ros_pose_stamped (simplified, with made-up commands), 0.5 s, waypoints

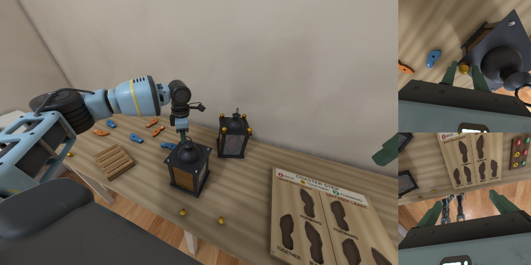R 438 -268 405, 0 0 -100, 0 -100 0, 110. L 547 268 191, -1 0 -100, -86 -51 1, 36. Base. Head 23 40. Camera 172 33 592, 70 30 -65, 39 -92 0
right_pose: {position: {x: 0.4376, y: -0.2677, z: 0.4048}, orientation: {x: -1.000, y: 0.001, z: 0.001, w: 0.000}}
right_gripper: {position: 0.1100}
left_pose: {position: {x: 0.5468, y: 0.2676, z: 0.1915}, orientation: {x: 0.868, y: -0.496, z: -0.004, w: 0.001}}
left_gripper: {position: 0.0356}
base: {forward: 0.0000, left: 0.0000, turn_left: 0.000}
head: {pan: 0.400, tilt: 0.705}

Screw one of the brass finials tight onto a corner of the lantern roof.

left_pose: {position: {x: 0.5466, y: 0.2678, z: 0.1913}, orientation: {x: 0.846, y: -0.534, z: -0.004, w: 0.001}}
left_gripper: {position: 0.0000}
